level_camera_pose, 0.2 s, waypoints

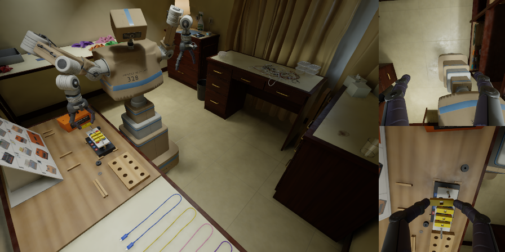R -526 617 749, -1 100 1, 63 0 77, 46, tips 0 -32 146, 0 30 147. L -12 443 1139, 0 100 0, -72 0 -70, 126, tips 0 75 146, 0 -74 147. Base. Camera 1556, 1 64 77, 100 -2 0
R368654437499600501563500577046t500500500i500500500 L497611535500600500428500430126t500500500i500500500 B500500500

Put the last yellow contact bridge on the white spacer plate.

R374658437500600500570500571031t500506499i500490498
